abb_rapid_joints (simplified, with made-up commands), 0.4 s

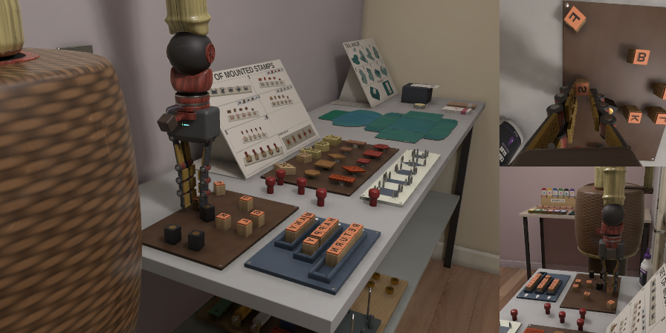R joints -10 44 30 99 -1 7 3, 504 87 34, 0 0 -100, 15 -99 0, 19. Torso joints 422. Camera -181 -488 395, 79 52 -32, 55 -84 1
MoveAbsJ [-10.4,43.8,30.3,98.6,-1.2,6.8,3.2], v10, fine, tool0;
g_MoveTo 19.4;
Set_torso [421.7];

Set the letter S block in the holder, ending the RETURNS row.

MoveAbsJ [-10.1,39.7,29.9,101.4,-1.0,8.6,2.8], v80, fine, tool0;
g_MoveTo 11.3;
